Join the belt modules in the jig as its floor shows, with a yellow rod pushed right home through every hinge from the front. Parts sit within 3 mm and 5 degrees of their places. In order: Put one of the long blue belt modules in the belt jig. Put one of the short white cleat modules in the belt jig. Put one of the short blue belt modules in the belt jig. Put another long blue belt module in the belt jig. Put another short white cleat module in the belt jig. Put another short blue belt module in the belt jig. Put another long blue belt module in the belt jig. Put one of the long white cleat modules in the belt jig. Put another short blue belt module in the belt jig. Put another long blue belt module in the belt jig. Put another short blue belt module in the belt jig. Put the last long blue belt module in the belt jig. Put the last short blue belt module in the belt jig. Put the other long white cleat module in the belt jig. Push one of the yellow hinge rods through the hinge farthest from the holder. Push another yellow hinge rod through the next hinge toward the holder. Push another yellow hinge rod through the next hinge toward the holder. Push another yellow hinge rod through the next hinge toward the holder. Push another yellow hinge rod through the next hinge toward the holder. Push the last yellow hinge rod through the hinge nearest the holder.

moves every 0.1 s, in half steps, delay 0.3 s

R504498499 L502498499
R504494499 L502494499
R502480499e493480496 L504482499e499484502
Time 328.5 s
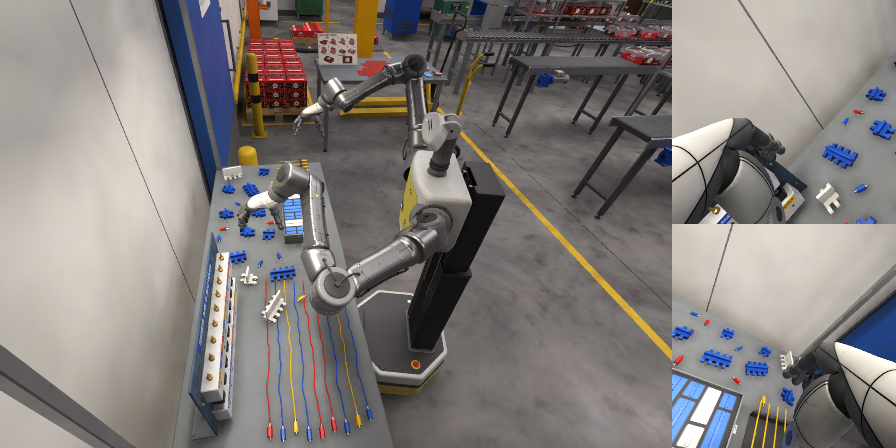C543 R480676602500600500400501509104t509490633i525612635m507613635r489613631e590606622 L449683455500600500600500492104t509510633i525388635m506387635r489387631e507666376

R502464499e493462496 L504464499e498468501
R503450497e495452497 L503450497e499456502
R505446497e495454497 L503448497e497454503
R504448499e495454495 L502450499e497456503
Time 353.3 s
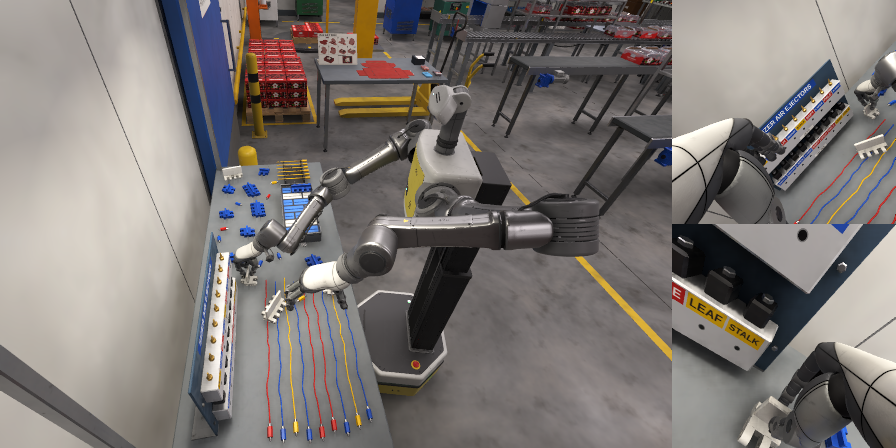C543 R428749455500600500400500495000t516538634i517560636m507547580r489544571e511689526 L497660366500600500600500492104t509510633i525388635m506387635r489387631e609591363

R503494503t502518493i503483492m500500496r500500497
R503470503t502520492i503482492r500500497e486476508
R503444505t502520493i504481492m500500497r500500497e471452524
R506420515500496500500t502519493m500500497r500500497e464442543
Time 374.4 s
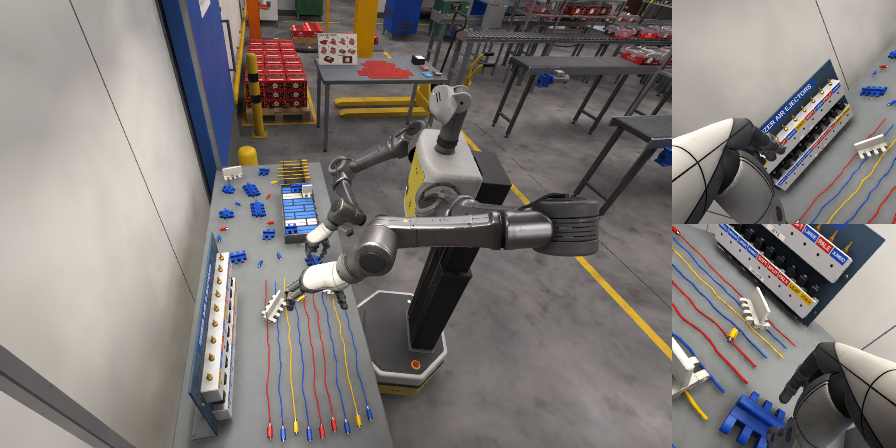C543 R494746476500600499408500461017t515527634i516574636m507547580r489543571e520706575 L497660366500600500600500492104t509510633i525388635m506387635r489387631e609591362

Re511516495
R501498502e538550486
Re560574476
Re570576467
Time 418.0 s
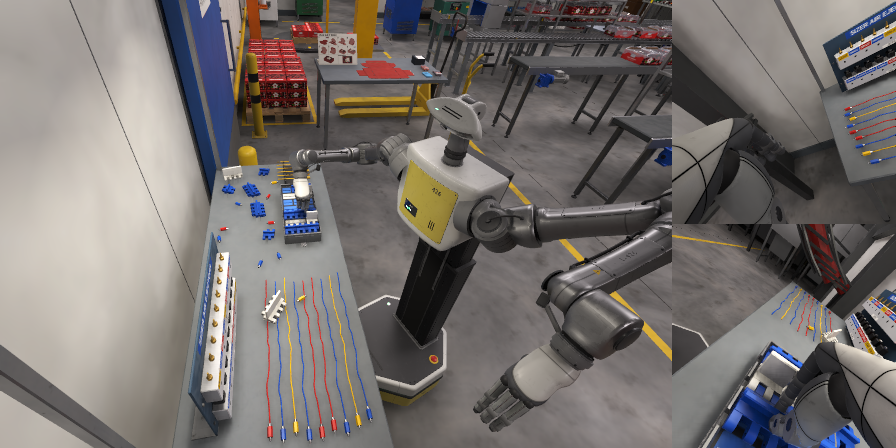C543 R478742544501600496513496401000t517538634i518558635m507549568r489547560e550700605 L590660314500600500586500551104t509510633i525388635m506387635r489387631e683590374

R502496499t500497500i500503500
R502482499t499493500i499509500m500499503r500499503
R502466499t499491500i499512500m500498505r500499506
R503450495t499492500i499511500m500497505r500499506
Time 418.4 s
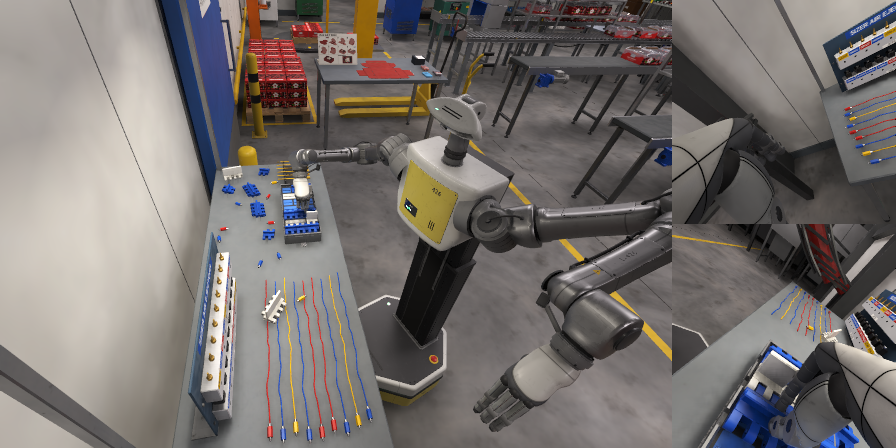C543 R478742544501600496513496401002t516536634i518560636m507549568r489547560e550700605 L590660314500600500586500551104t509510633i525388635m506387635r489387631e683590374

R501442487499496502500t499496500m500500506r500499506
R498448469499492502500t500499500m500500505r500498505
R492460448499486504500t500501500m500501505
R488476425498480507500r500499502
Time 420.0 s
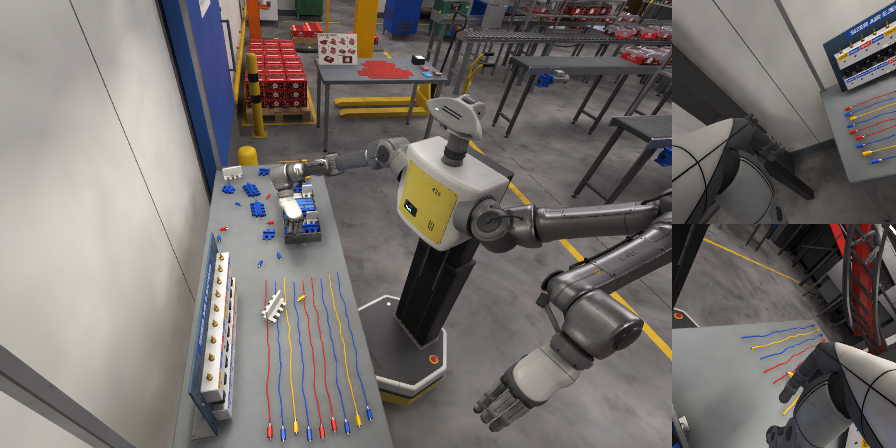C543 R468726485485598486561498420016t515528634i517574636m507546580r489543571e503704575 L590660314500600500586500551104t509510633i525388635m506387635r489387631e683590374

R484500395490472509500
R485498396490472509500
R485498396490474509500
R483500397490474509500
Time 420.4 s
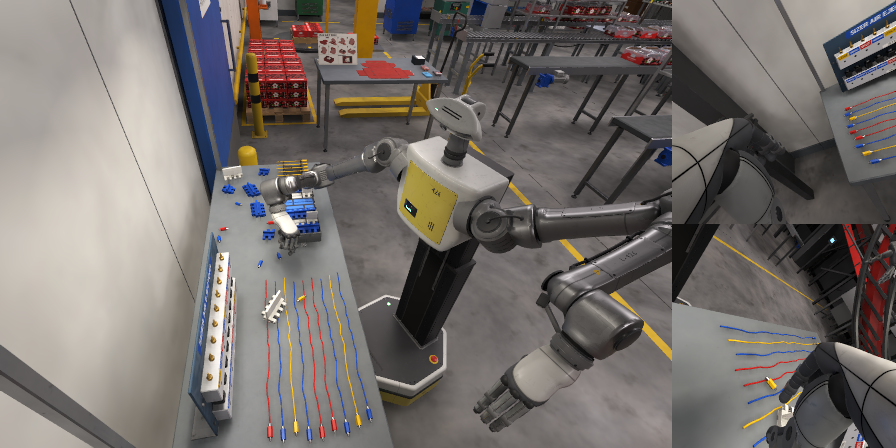C543 R464726462482596477575498434016t515528634i517574636m507546580r489543571e492707555 L590660314500600500586500551104t509510633i525388635m506387635r489387631e683590375

R483502399489474507500
R486512410489478507500
R488524425491482506500
R492542448493486504500
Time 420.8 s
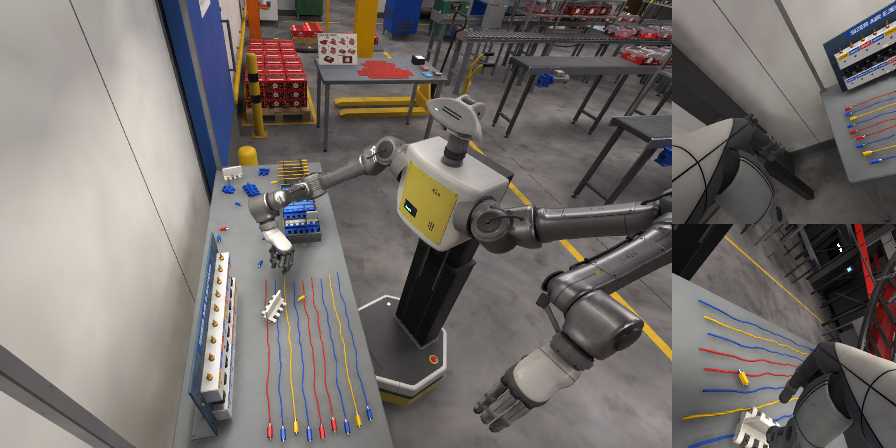C543 R460726439482593467587499451016t515528634i517574636m507546580r489543571e484705534 L590660314500600500586500551104t509510633i525388635m506387635r489387631e683590375

R494554471495492503500
R497556490
R500548500498500501500
R501528504
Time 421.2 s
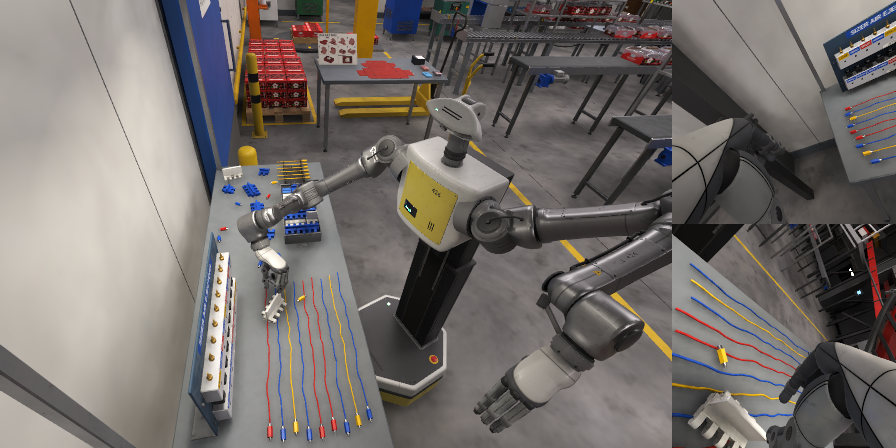C543 R458733424484590460593499462016t515528634i517574636m507546580r489543571e484706522 L590661313500600500586500551104t509510633i525388635m506387635r489387631e683590375

R501510504
hold
hold
hold
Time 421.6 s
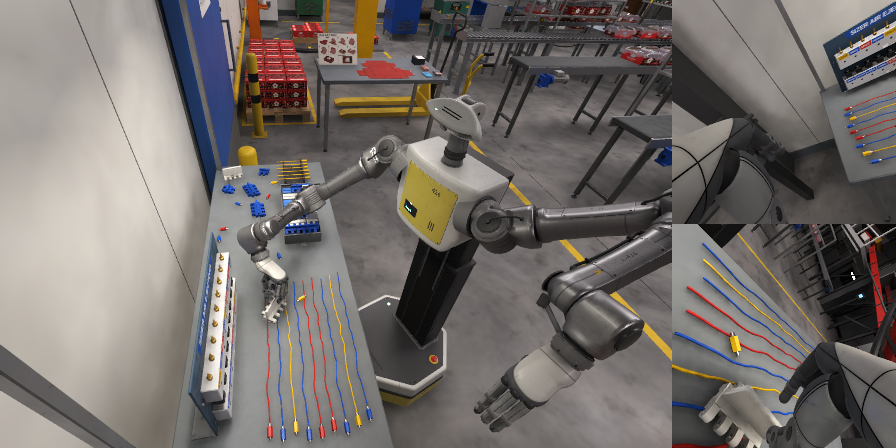C543 R457741423484590459593499463016t515528634i517574636m507546580r489543571e486708522 L590660314500600500586500551104t509510633i525388635m506387635r489387631e683590375

hold
R501498504
R500498506
hold
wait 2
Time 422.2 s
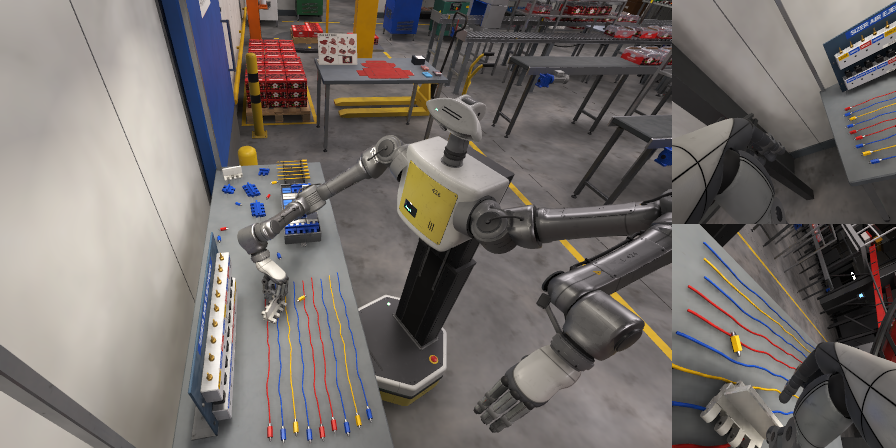C543 R457742423484590459593500463016t515528634i517574636m507546580r489543571e486708522 L590660314500600500586500551104t509510633i525388635m506387635r489387631e683590375

R501514502t501503500i500496500
R501528502t501504500i500495500
R501534502t501504500i500495500
R501528504501498502500t501504500i500495500
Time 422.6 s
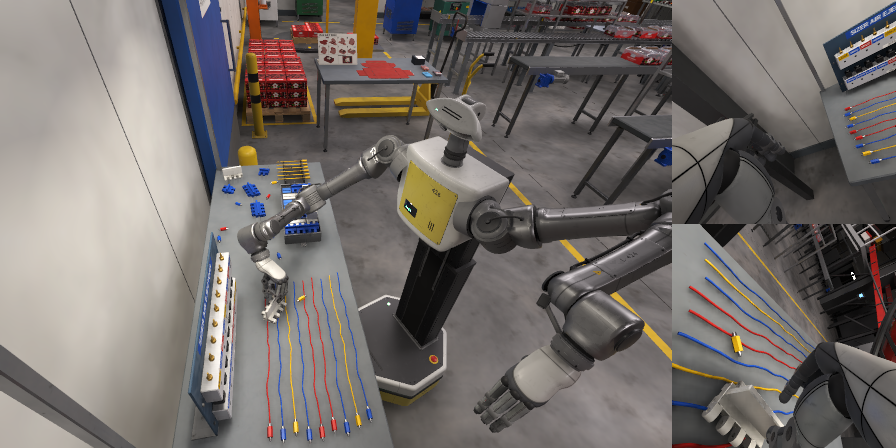C543 R457743423484590459593500463015t515528634i517573636m507546580r489543571e486709522 L590660314500600500586500551104t509510633i525388635m506387635r489387631e683590375

R503516503i500495500
Rt500503500i500494500
R501500502t500503500i500494500
Rt501504500i501494500
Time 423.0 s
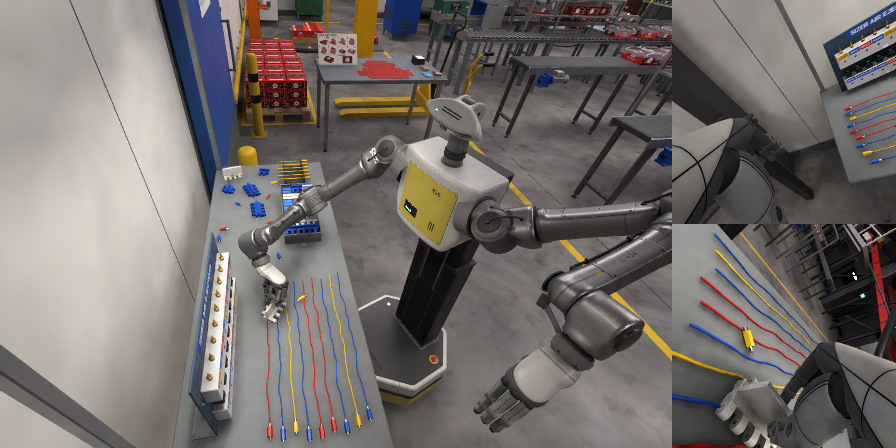C543 R457749423484590460593500463007t516533634i517567636m507546580r489543571e487710522 L590660314500600500586500551104t509510633i525388635m506387635r489387631e683590375

Rt501504500i501494500
R501498504t501504500i501494499
Rt500501500i500498499
Rt500506498i501491497r500500499
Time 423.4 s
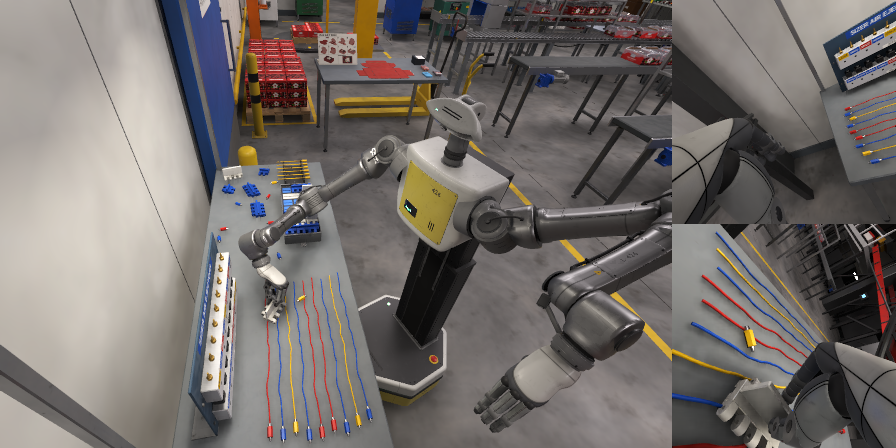C543 R457749423484590460593500463000t516537634i518560636m507547580r489543571e487710522 L590660314500600500586500551104t509510633i525388635m506387635r489387631e683590375

R501494502t501514495i502485494m500500497r500500497
R501470502t502520492i504479491
R499440504500502500500t502519493m500500496r500500497
R494410508t502519493m500500497r500500497
R487394514500502500500t502519493m500500497r500500497e473466499
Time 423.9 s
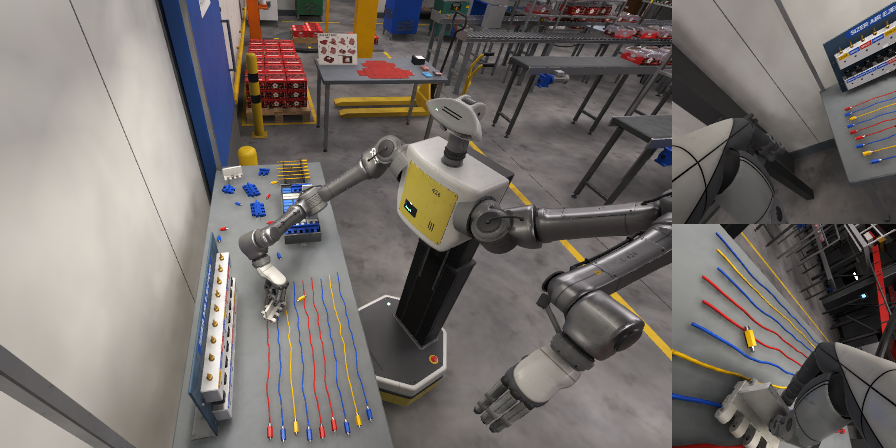C543 R457748423484590460593500463000t517539634i518557636m507547578r489543569e487710522 L590660314500600500586500551104t509510633i525388635m506387635r489387631e683590375

R473396524499506498500t502519493m500500497r500500497
R461410533499508498500t502519493m500500497r500501497
R448436545499510498500t502519493m500500497r500501497
R438462556499512498500t502519493m500500497r500501497
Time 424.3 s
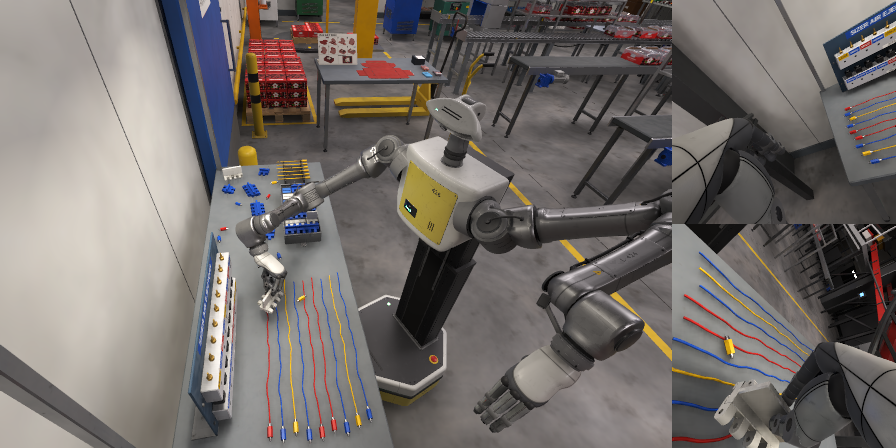C543 R455729425483590460592501461000t517539634i518557635m507547574r489543565e482703523 L590660314500600500586500551104t509510633i525388635m506387635r489387631e683591375

R427484567499516498500t502519493m500501497r500501498
R421494575500518500500t502519493
R423498583500520500500t502519493m500501498r500502499
R428500586500520500500t502519493m500501499
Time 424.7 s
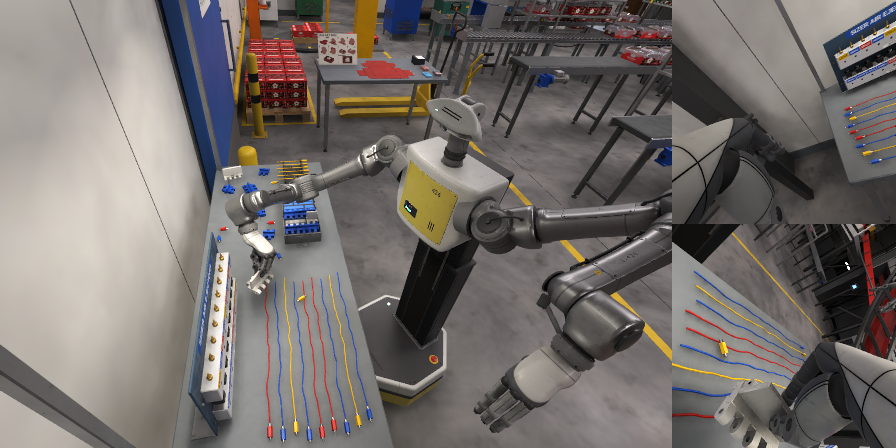C543 R443718435481590461589499454000t517539634i518557635m507547570r489545562e478697530 L590660314500600500586500551104t509510633i525388635m506387635r489387631e683591375

R434498592498522501500t502519493
R442498598498526501500t502519493
R456498605499528498500t502519493
R471498607499528498500t502519493
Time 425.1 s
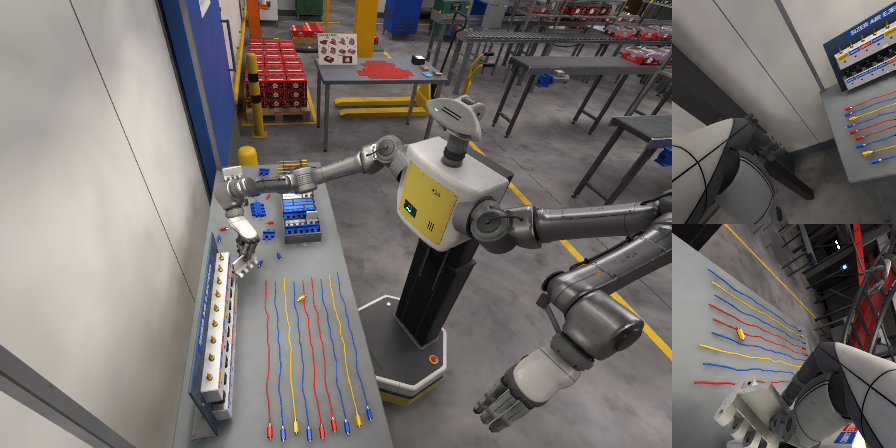C543 R426718452476590464581498442000t517539634i518557635m507549568r489547560e478694540 L590660314500600500586500551104t509510633i525388635m506387635r489387631e683591375

R490498610500530500500t502519493
R509498611500530500500t502519493
R531498608498530499500t502519493
R548498603498528499500t502519493
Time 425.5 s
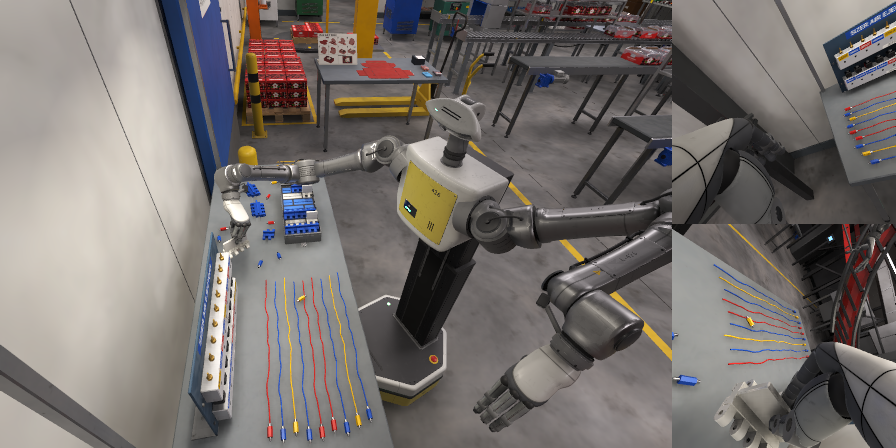C543 R417718475470590469567497426000t517539634i518557635m507549568r489547560e483694556 L590660314500600500586500551104t509510633i525388635m506387635r489387631e683591375

R563498595499526498500t502519493
R571498587499526498500t502519493
R581500580498524499500t502519493e596516580
R588500574498522499500t502519493e602516572
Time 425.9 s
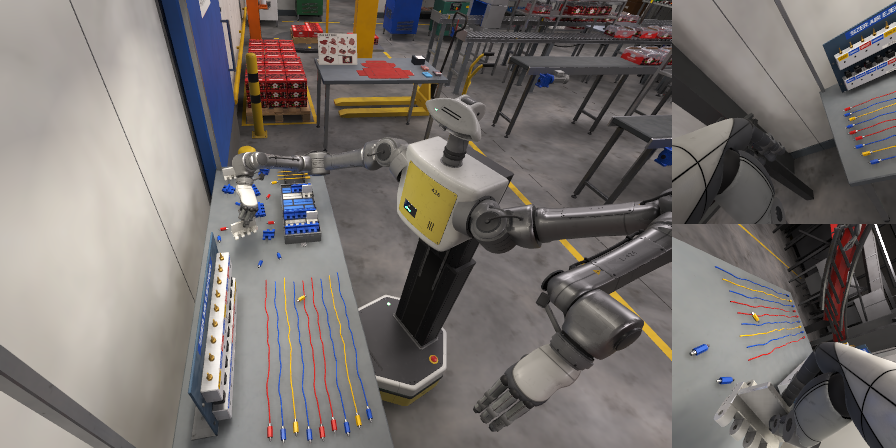C543 R424717498464590475550496413000t517539634i518557635m507549568r489547560e499696578 L590660314500600500586500551104t509510633i525388635m506387635r489387631e683591375

R593500568499520498500t502519493e606512565
R594500564499520498500t502519493e608510556
R597500559499518498500t502519493e612512549
R596502555499516498500t502519493e614514538
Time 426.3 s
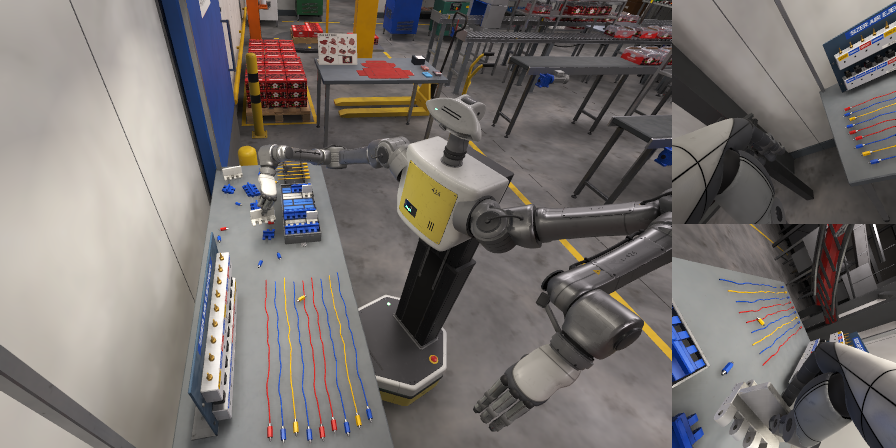C543 R442717515461590481533494406000t517539634i518557635m507549568r489547560e521699595 L590660314500600500586500551104t509510633i525388635m506387635r489387631e683591374

R580510543499514498500t502519493
R560522530499510498500t502519493
R533540516t502519493
R512552507t502519493
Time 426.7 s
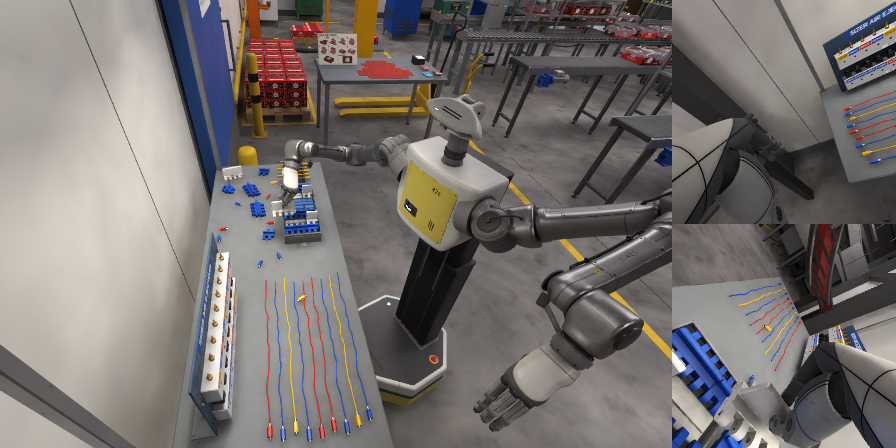C543 R462717527459590485520494402000t517539634i518557635m507549568r489547560e545702603 L590660314500600500586500551104t509510633i525388635m506387635r489387631e683590374

R503554503t502519493
R502548501t502519493
R502528501t502519493
R502508501t501519493i503481492
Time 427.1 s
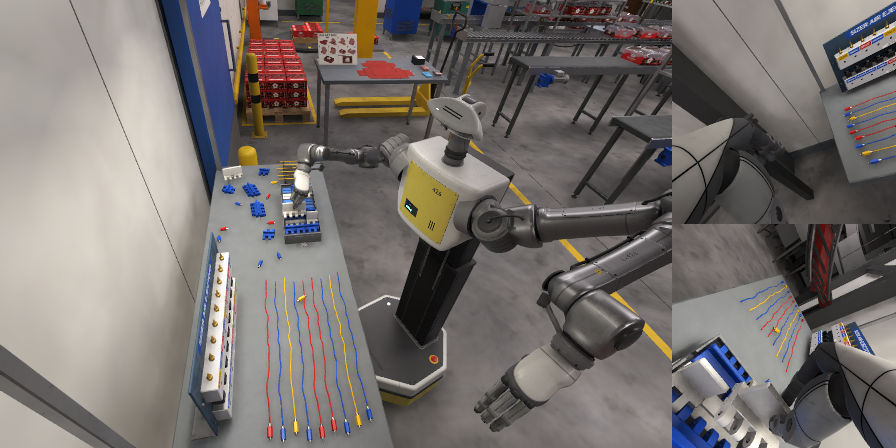C543 R468726530459590486517493402000t517539634i518557635m507549568r489547560e554706602 L590660314500600500586500551104t509510633i525388635m506387635r489387631e683590374

Rt501519493
R502498499t502519493i501481492
Rt502519493
hold
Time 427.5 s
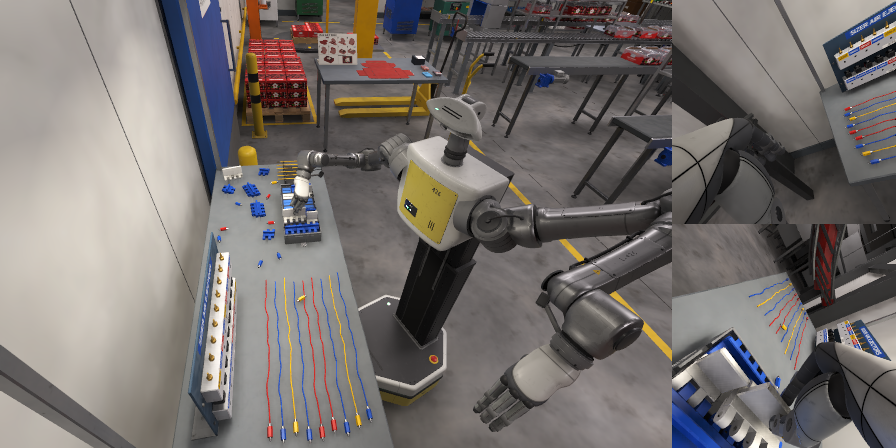C543 R468732530459590487517493402000t517539634i524557636m507549568r489547560e555707601 L590660314500600500586500551104t509510633i525388635m506387635r489387631e683590374

hold
R502498499
hold
hold
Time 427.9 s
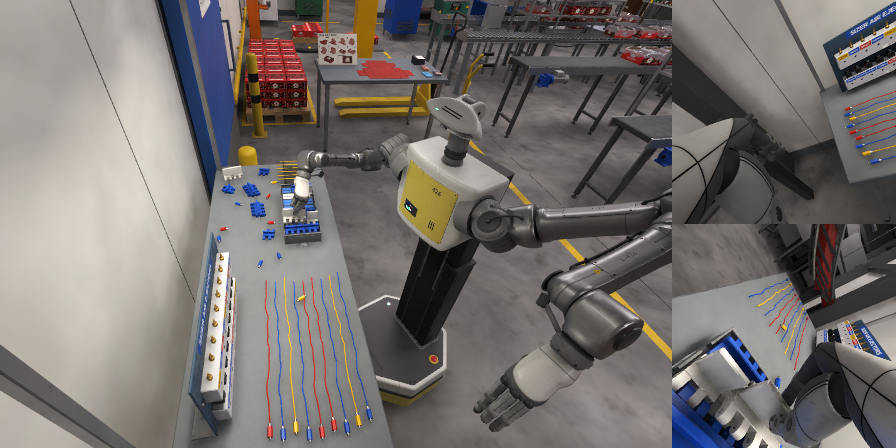C543 R468732530459590487517493402000t517539634i518558636m507549568r489547560e555707601 L590660314500600500586500551104t509510633i525388635m506387635r489387631e683590374

hold
R503502503497498497500
R505504505494496493500
R505504503497496495500
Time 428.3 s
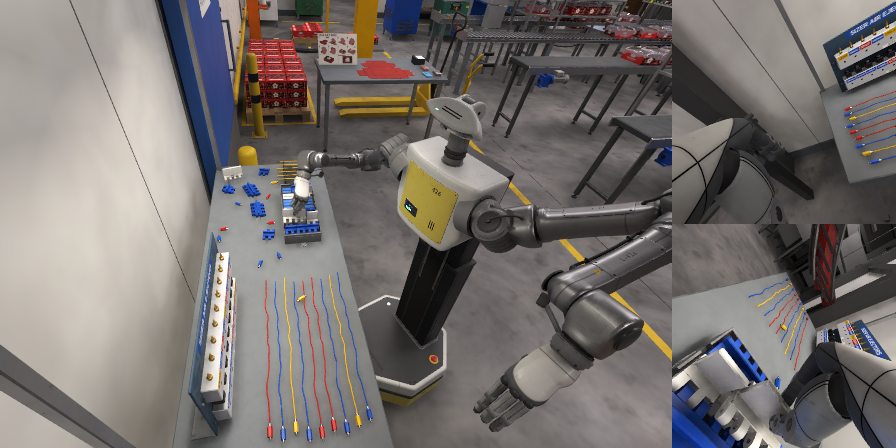C543 R468732530459590487517493402000t517539634i518558636m507549568r489547560e555707601 L590660314500600500586500551104t509510633i525388635m506387635r489387631e683590374

R504504501
R502506501t502519493
R502508501
R502512501t502519493
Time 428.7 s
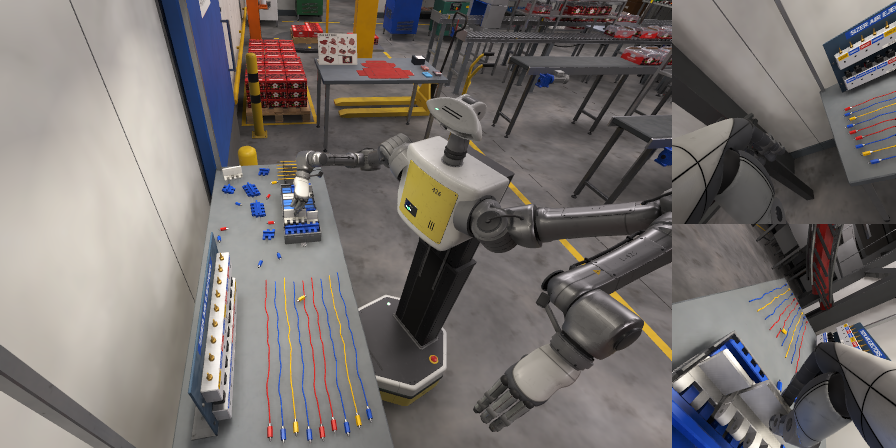C543 R468733530462591484519490402000t517539634i518558636m507549568r489547560e554707601 L590660314500600500586500551104t509510633i525388635m506387635r489387631e683590374

R502516501t502519493
R500516500t502519493
R500512500t502519493
R502506501t502519493
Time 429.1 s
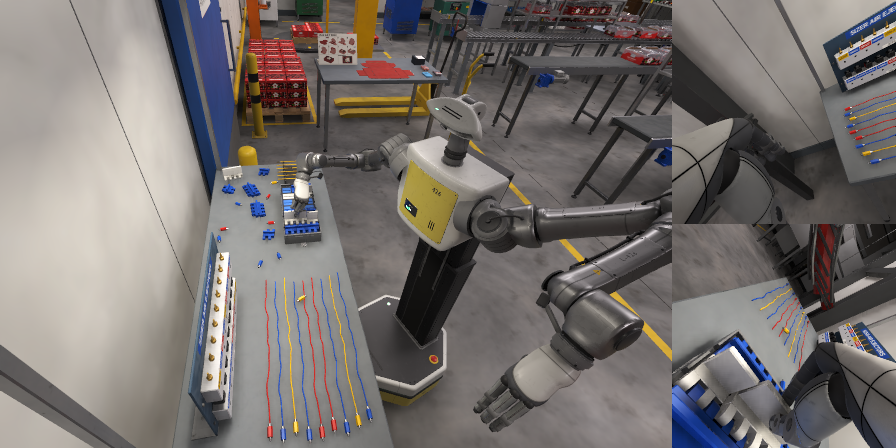C543 R469736530463591484519490402000t517539634i518558636m507549568r489547560e555708600 L590660314500600500586500551104t509510633i525388635m506387635r489387631e683590374

Rt502519493
Rt502519493
Rt502519493
Rt502514495i503485494
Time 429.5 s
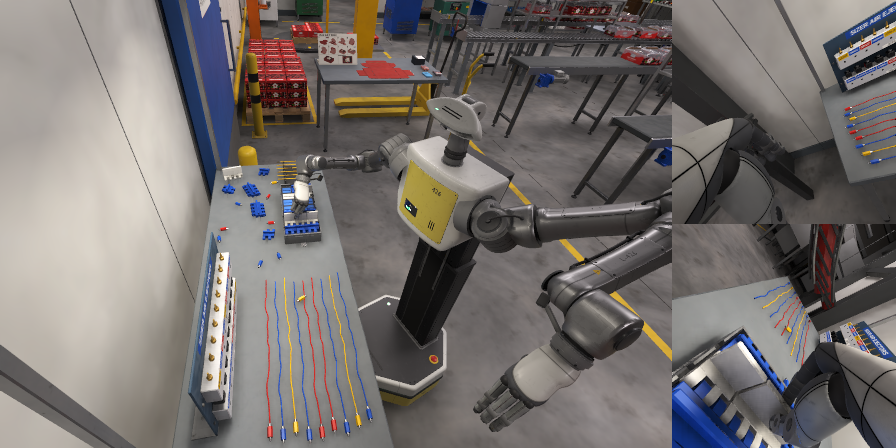C543 R469738530462591484519490402000t517539634i518558636m507549568r489547560e556708600 L590660314500600500586500551104t509510633i525388635m506387635r489387631e683590374

Rt501505498i501495498
R500498500t500499500i499500500
Ri499500500
Rt500499500i500501500
R502498501
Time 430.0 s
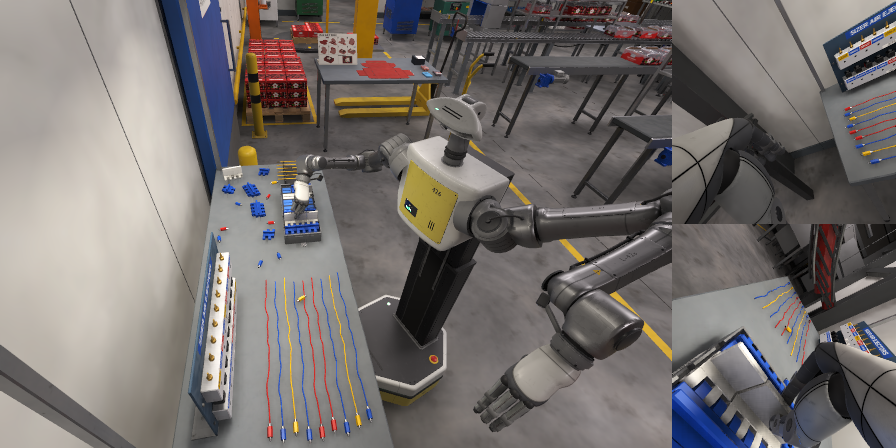C543 R468738530462591484519490402000t517538634i518559636m507549568r489547560e556708600 L590660314500600500586500551104t509510633i525388635m506387635r489387631e683590374

R502494501t500497500i500503499
R502470501t499494500i499509499m500499503r500499503
R502446501t498491500i498512499m500498505r500499506e486486510
R500438500t498491500i498511500m500499508r500499506
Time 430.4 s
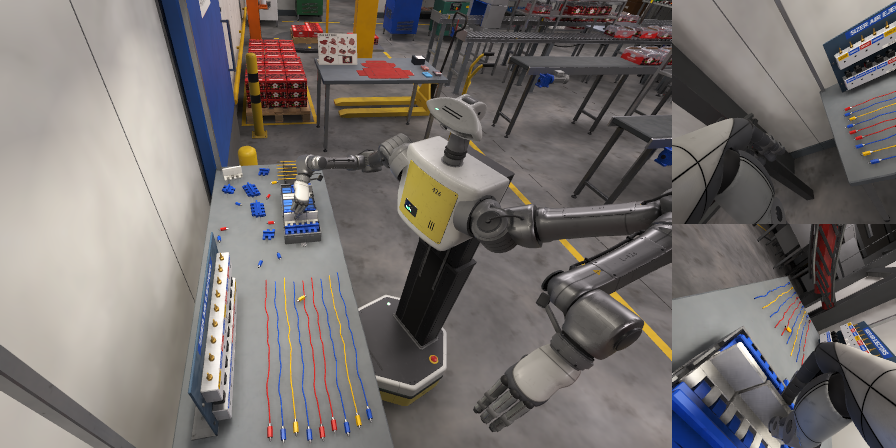C543 R469737530462591484519490402002t516536634i518560636m507549568r489547560e556708600 L590660314500600500586500551104t509510633i525388635m506387635r489387631e683590374

R500444500t499495500m500500505r500499506
R502466499m500501504r500498505
R502488501t500501500m500500502
Rm500500502r500499502
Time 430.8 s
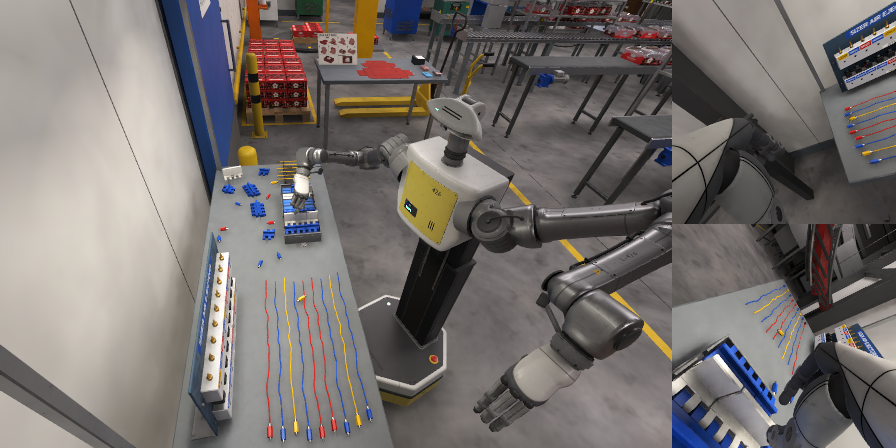C543 R468726530462591484519491402017t515527634i516573635m507547575r489545567e552704603 L590660314500600500586500551104t509510633i525388635m506387635r489387631e683591374

Rm500500502
Rm500500502
Rm499500502 B499497500
B497491500
Rm500500501 B494483500
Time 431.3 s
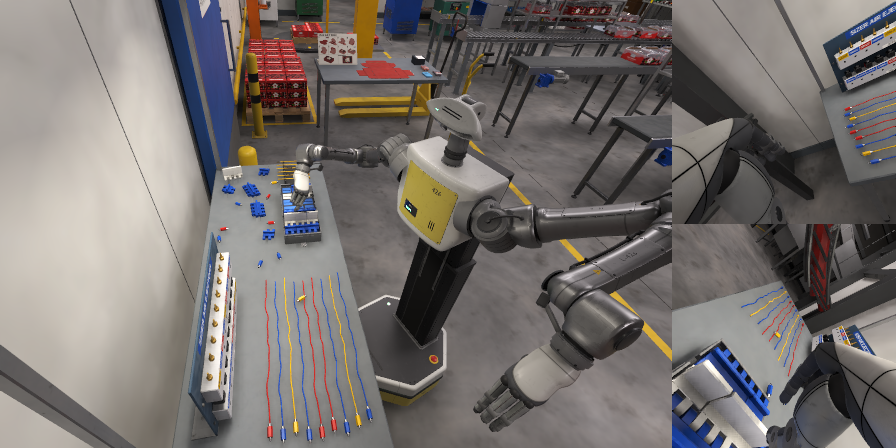C543 R469724530462591484519490402017t515528634i516574635m507547578r489543571e552704603 L590660314500600500586500551104t509510633i525388635m506387635r489387631e683591374

Rm500500501 B491476500
B488469500
B486464500
B485458500
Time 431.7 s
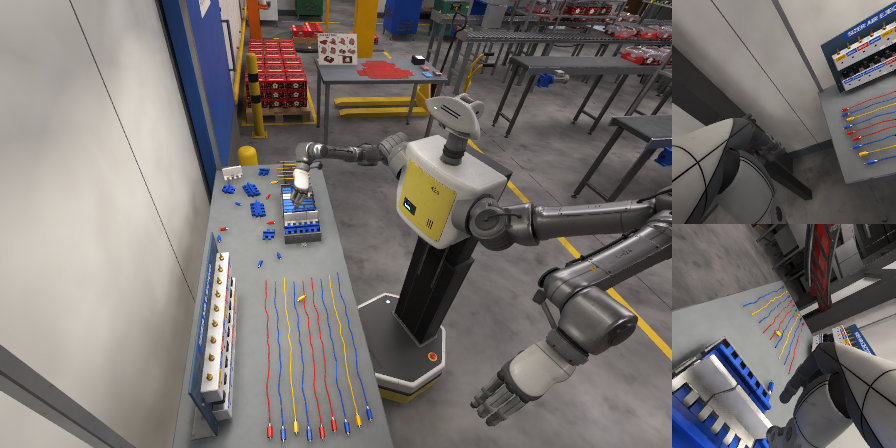C543 R467724536462591484519491402017t515528634i516574635m507547580r489543571e551704610 L589661320500600501586500551104t509510633i525388635m506387635r489387631e682591381

B483453500
B481448500
B479443500
B478439500
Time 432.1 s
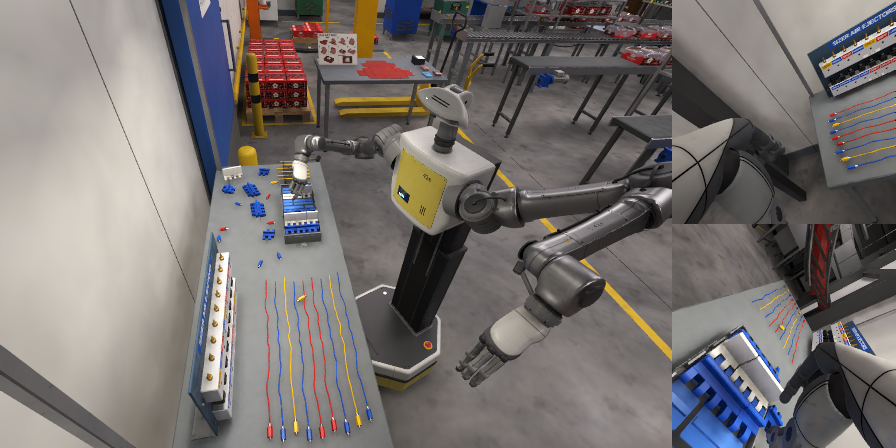C543 R464724555462591484519491402017t515528634i516574635m507547580r489543571e547704628 L585661339500600500586500551104t509510633i525388635m506387635r489387631e678591399

B476436500
B475434500
B475432500
B475432500
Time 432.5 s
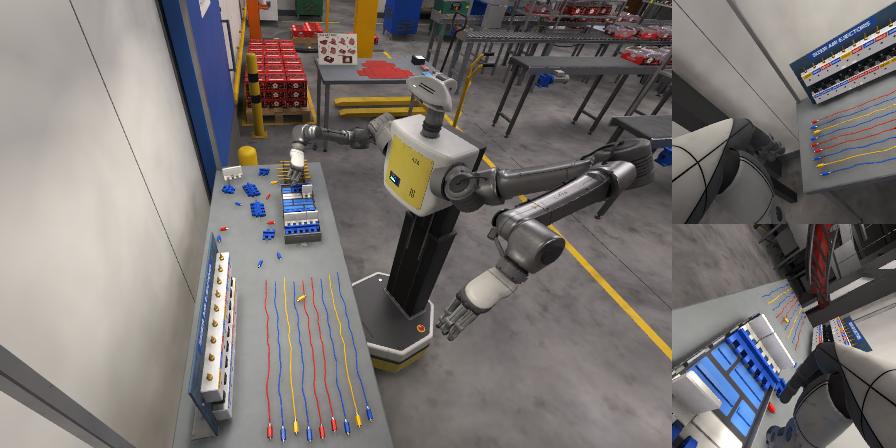C543 R459724582462591484519491402017t515528634i516574635m507547580r489543571e543704655 L581660366500600500586500551104t509510633i525388635m506387635r489387631e674591426

B475432499
B475432499
B475432500
B476434500
